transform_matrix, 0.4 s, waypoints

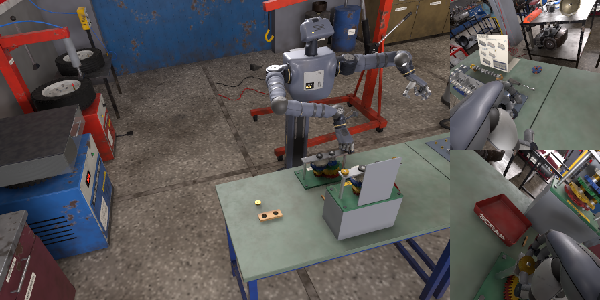R 532 35 145, 0 0 -100, 100 9 0, 12, tips 16 28 106, 18 65 107, 6 45 63, -10 42 56, -22 42 51. L 464 419 356, 28 -20 -94, -57 -82 1, 30, tips 16 -16 107, 16 -78 108, 6 -43 74, -10 -40 66, -22 -39 59. Base. Camera 1788 -723 1230, -80 7 -60, 15 98 -9
right matrix: -0.091 0.996 -0.002 0.532 0.996 0.091 0.003 0.035 0.003 -0.002 -1.000 0.145; gripper: 0.012; thumb: 0.016 0.028 0.106; index: 0.018 0.065 0.107; middle: 0.006 0.045 0.063; ring: -0.010 0.042 0.056; little: -0.022 0.042 0.051
left matrix: 0.773 -0.571 0.277 0.464 -0.535 -0.821 -0.200 0.419 0.341 0.006 -0.940 0.356; gripper: 0.030; thumb: 0.016 -0.016 0.107; index: 0.016 -0.078 0.108; middle: 0.006 -0.043 0.074; ring: -0.010 -0.040 0.066; little: -0.022 -0.039 0.059
base: 0.000 0.000 0.000

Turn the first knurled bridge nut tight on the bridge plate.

right matrix: 0.009 1.000 -0.002 0.532 1.000 -0.009 0.004 0.036 0.004 -0.002 -1.000 0.146; gripper: 0.000; thumb: 0.020 0.049 0.096; index: 0.022 0.044 0.096; middle: 0.006 0.045 0.062; ring: -0.011 0.042 0.056; little: -0.021 0.041 0.051
left matrix: 0.773 -0.571 0.277 0.464 -0.535 -0.821 -0.200 0.419 0.342 0.006 -0.940 0.356; thumb: 0.016 -0.015 0.107; index: 0.016 -0.079 0.108
